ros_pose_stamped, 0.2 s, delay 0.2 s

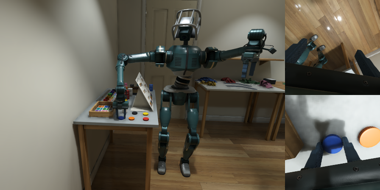R 397 -487 794, 0 1 -100, -3 100 1, 44. L 533 270 1161, 0 1 -100, 71 -71 0, 110. Base. Camera 1455 -254 1299, -95 -7 -29, -8 100 2
right_pose: {position: {x: 0.3966, y: -0.4874, z: 0.7942}, orientation: {x: -0.013, y: 1.000, z: 0.003, w: 0.002}}
right_gripper: {position: 0.0435}
left_pose: {position: {x: 0.5333, y: 0.2696, z: 1.1607}, orientation: {x: -0.924, y: -0.382, z: -0.002, w: 0.003}}
left_gripper: {position: 0.1100}
base: {forward: 0.0000, left: 0.0000, turn_left: 0.000}

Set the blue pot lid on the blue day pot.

right_pose: {position: {x: 0.3797, y: -0.5201, z: 0.8558}, orientation: {x: -0.013, y: 1.000, z: 0.003, w: 0.002}}
right_gripper: {position: 0.0377}
left_pose: {position: {x: 0.5334, y: 0.2694, z: 1.1604}, orientation: {x: -0.924, y: -0.382, z: -0.002, w: 0.003}}
base: {forward: -0.0003, left: 0.0000, turn_left: 0.000}
